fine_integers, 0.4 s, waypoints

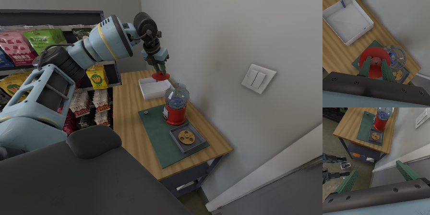R 310 -193 1215, 38 50 -78, 92 -11 38, 110. L 578 399 1159, 45 3 -89, 8 -100 0, 29. Base. Head 39 40. Camera 156 54 1371, 60 48 -64, 63 -78 0
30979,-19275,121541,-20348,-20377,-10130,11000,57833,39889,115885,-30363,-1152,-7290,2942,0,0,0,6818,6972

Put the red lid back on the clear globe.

30984,-19306,121534,-20341,-20373,-10134,11000,61052,32347,117870,-30728,1408,-7323,20,5,6,-4,6798,6973
